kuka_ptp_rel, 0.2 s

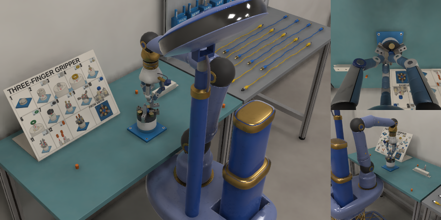R joints -5 -18 -7 118 -2 80 -61, 315 -23 163, 0 0 -100, 51 86 0, 12, tips 0 -13 146, 12 7 147, -13 7 147. Torso joints 390. Base. Camera -679 967 1170, 54 -58 -61, -73 -68 1

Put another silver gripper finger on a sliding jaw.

PTP_REL {A1 0.12, A2 0.37, A3 -1.45, A4 1.29, A5 1.37, A6 -1.32, A7 -1.69}
GRIP(0.0)
